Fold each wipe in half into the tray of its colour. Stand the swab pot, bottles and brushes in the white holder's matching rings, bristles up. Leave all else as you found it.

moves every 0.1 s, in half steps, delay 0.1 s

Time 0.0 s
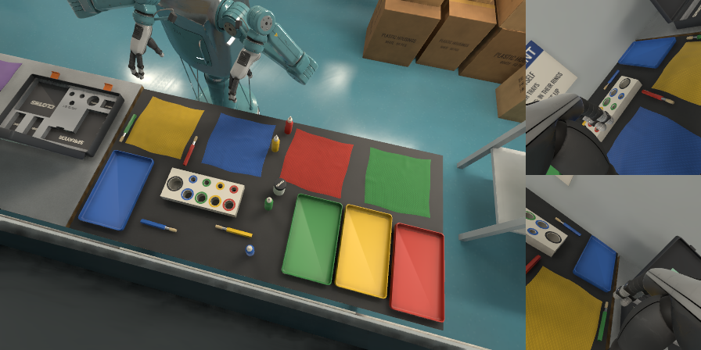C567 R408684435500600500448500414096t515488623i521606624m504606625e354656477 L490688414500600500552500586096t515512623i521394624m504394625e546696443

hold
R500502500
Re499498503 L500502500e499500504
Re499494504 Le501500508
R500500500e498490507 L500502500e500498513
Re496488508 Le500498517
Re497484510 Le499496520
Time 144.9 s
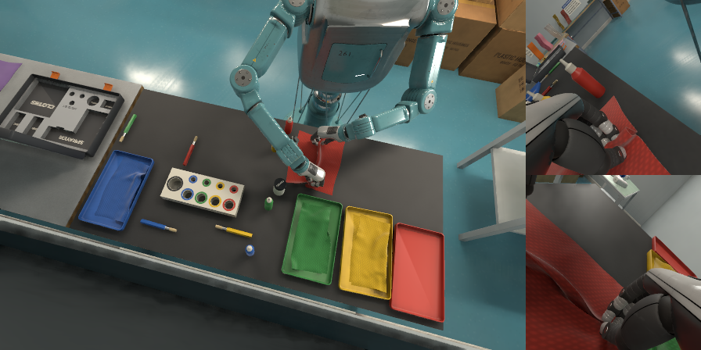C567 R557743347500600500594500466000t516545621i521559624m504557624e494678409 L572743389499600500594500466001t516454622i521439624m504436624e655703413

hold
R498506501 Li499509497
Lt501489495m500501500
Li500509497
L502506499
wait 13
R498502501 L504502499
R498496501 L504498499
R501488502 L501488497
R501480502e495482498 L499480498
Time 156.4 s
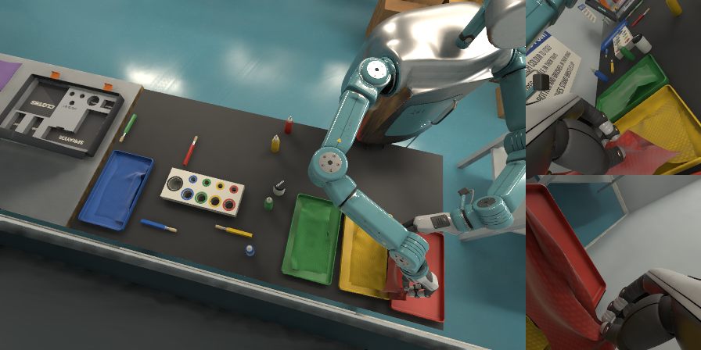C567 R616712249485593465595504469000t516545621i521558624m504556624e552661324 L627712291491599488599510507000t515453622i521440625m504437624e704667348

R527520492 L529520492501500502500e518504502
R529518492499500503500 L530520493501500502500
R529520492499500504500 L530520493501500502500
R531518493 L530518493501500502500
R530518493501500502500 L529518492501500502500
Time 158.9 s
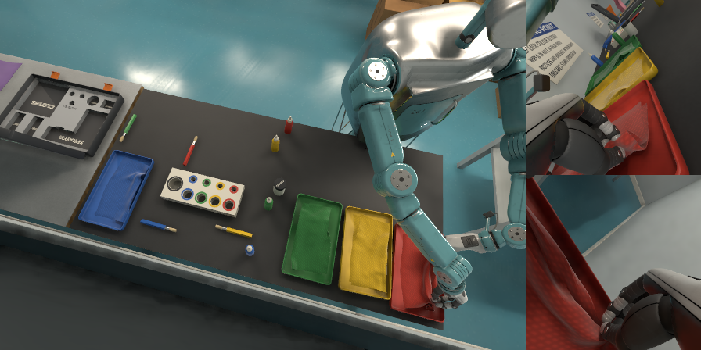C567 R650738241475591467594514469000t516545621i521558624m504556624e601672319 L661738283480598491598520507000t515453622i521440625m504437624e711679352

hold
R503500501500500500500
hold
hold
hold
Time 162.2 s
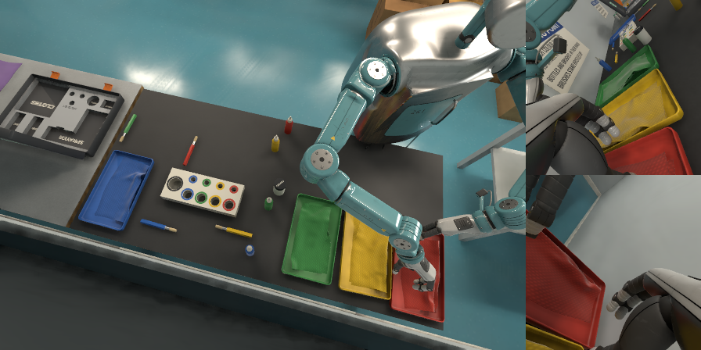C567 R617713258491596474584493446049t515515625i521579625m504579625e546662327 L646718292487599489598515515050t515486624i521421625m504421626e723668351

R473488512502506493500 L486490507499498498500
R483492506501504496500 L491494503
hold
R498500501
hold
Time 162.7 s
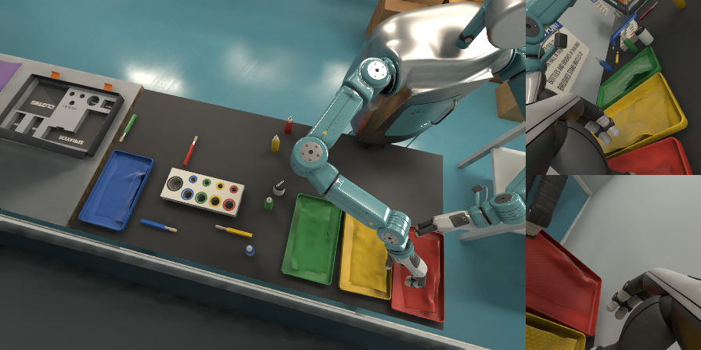C567 R611711260494597475581490442049t515515625i521579625m504579625e539661332 L643716293488599488598514517050t515486624i521421625m504421626e723666350

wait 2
R498500501
R489498506500502500500t500495500i500505500m500505500 L494502502501500502500
R478496515502504499500t500492500i500508500m500508500 L489502504
R465494526504506499500e467486527 L479502508503500503500
R451494535506508498500 L473504508503500503500
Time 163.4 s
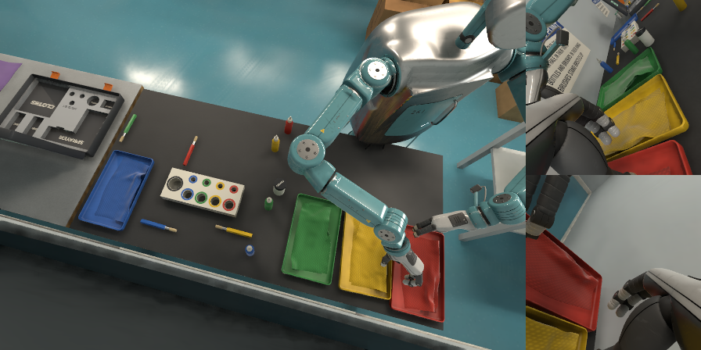C567 R608711263494597476580490441060t515509625i521585625m504585625e537661333 L642716294487599489598515517050t515486624i521421625m504421626e723666350

R437490542506510498500 L467504510502502506500
R427490550508512497500 L462504512503502508500
R424488553509512495500 L457506511503500508500
R422488554509512495500 L457506511503500508500
R422488554508512497500 L458506513503502508500
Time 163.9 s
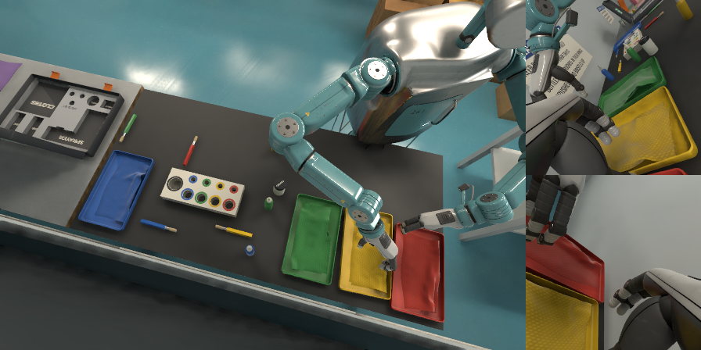C567 R590708275495598482573491433065t515507625i521587625m504587625e524657347 L632718297482598492597520516050t515486624i521421625m504421626e717669350

R423488556508512497500 L458506513503502508500
R422488554509512497500 L459504511503502508500
R422490554509512497500 L457504511503502508500
R424490553508512497500 L457506511503500508500e474506499
R424488553508512497500 L460506513503500508500
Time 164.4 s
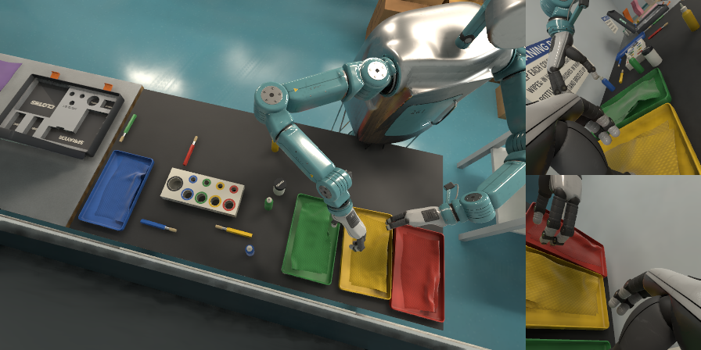C567 R570705290496599489565494424065t515507625i521587625m504587625e514651368 L620719300475597495595526515050t515486624i521421625m504421626e711672349

R422488554509512497500e486488579 L460506513503502508500
R422488554509512497500 L459506511505502507500
R422488554508512497500 L457506511505502507500
R424490553508512497500 L460506513503500508500
R432490546508510497500 L466504510500500506500
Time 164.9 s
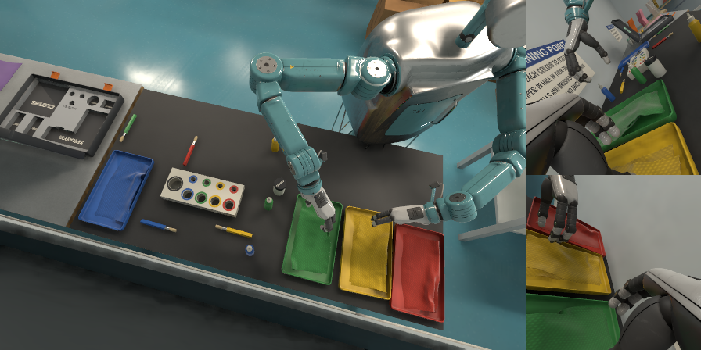C567 R549702304498600496556498417065t515507625i521587625m504587625e510647390 L609721303469595499594531515050t515486624i521421625m504421626e702675350

R444492538506508498500 L469504509502502506500
R457494528504506499500 L477504506
R471496519504504499500 L484502504501500502500
R484496510 L492500501
hold
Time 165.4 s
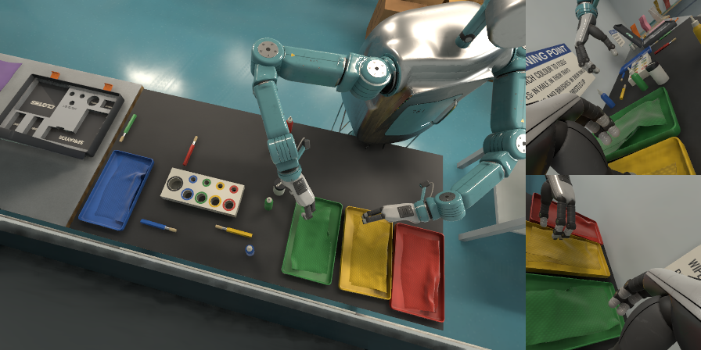C567 R537700313500600500551500414065t515507625i521587625m504587625e511646402 L602721305465594500593534515050t515486624i521421625m504421626e697677351

L500500500
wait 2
R502502499 L502500499
R506502498 L506500498 B499499499
R509500497 L509500497 B498497498
R512498493 L514500497500498500500 B498496497
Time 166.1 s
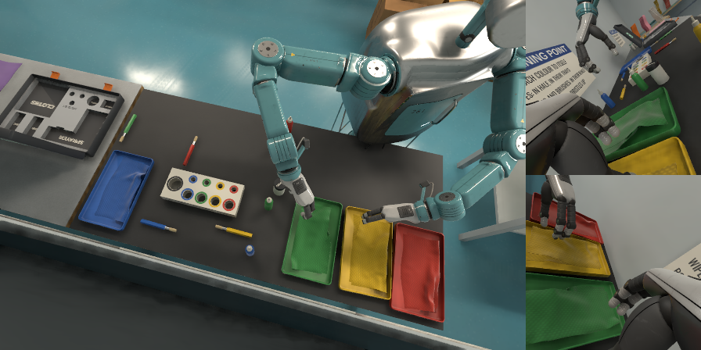C567 R537700313500600500551500414065t515507625i521587625m504587625e511646402 L603721305465594500593534515050t515486624i521421625m504421626e697677351

R516500490500498500500 L518500496 B498495495
R523502487 L523502494500498500500 B497495494
R527500488500496500500 L525500493501498502500 B496494494
R531500486 L531500493500496500500 B496492493
R534500483500496500500 L535500491500496500500e535496496 B495491491
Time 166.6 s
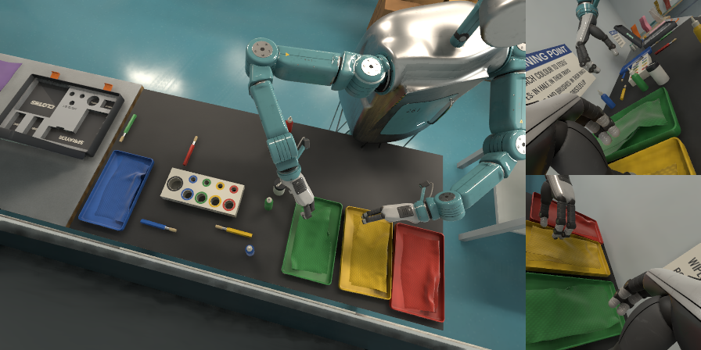C567 R537700313500600500551500414065t515507625i521587625m504587625e507646402 L603721305465594500592535515050t515486624i521421625m504421626e697678351

R537500478500496500500 L539502490500496500500 B495490490
R541500479500496500500 L543500491500496500500 B494489490
R546500479500496500500 L545498490500496500500 B494489490
R546500479499494498500 L546500487500496500500 B494488489
R549500476499494498500 L550500486502494499500 B493487488
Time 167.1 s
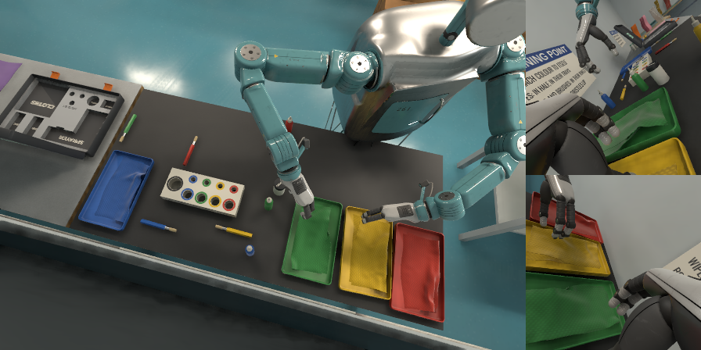C567 R537700313500600500551500414065t515507625i521587625m504587625e499646399 L602721305465594499593535515050t515486624i521421625m504421626e698678350

R550500473500494500500 L553500487502494499500 B493487487
R552500474500494500500 L555500488500494500500 B493487487
R556500473500494500500 L557502486 B492486487
R555500471500494500500 L556500484500496500500e543496508 B492485487
R554500474 L557500486500494500500e543492508 B492485486
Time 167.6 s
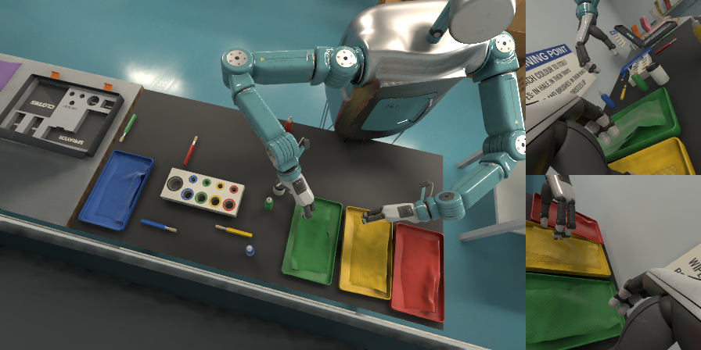C567 R537700313500600500551500414065t515507625i521587625m504587625e490649396 L603721305465594500592535515050t515486624i521421625m504421626e697679351

R556500473500496500500 L558500485500494500500 B492486486
R558500472498494501500 L559500487500494500500 B492486486
R557500471498494501500 L557500488500494500500 B492486486
R554500472500494500500 L557500486502494499500 B493486486
R554500474499494498500 L555500486502494499500 B493486487
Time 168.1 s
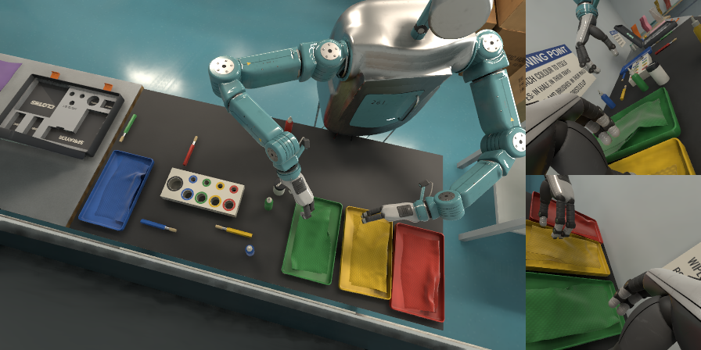C567 R537700313499600500551500414065t515507625i521587625m504587625e481652391 L602721305465594499592535515050t515486624i521421625m504421626e696678352

R552500474500494500500 L555502486500494500500 B493486488
R551500475500494500500 L551502488500496500500 B493487488
R549498476500494500500 L549500488500496500500 B493488488
R547500477 L546500487500496500500e531494510 B493488488
R543500478500496500500e515502460 L545500488500496500500 B494489489
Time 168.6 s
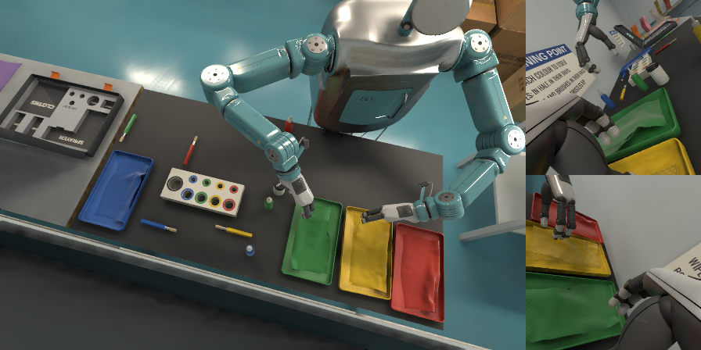C567 R537700313500600500551501414065t515507625i521587625m504587625e475656386 L602721305465594500592535515050t515486624i521421625m504421626e693679355

R538500482500496500500e515498465 L541500489500496500500 B495490491
R536498483498496501500 L537500491500496500500 B495491492
R532500484500496500500 L535500491500496500500 B495492492
R529500485 L530498493500496500500 B496493493
R525500487499498498500 L525500493 B497493494
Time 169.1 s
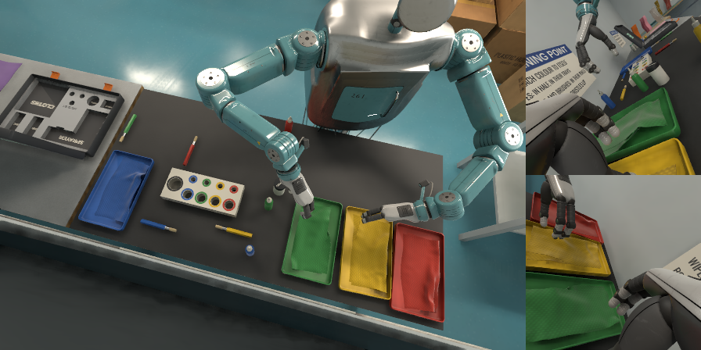C567 R537700313500600501551501414065t515507625i521587625m504587625e473656384 L602721305465594500592535515050t515486624i521421625m504421626e691678357

R522500490 L519502495 B498494495
R514500493500498500500 L516502496500498500500 B498496496
R511500494 L512500498 B498497497
R508500497 L508500497
R504500499 L504500499
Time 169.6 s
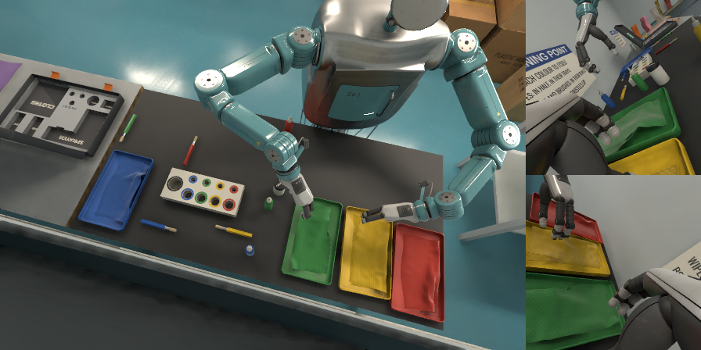C567 R537700313500600500551500414065t515507625i521587625m504587625e472657383 L602721305465594499592535515050t515486624i521421625m504421626e690678358

R506502498 L506500498 B500499499
R512500498500498500500 L510500498 B500498497
R515500499 L515500499500498500500 B500496496
R519500495500498500500 L522500501 B500494495
R526500495 L526500501500498500500 B500493494
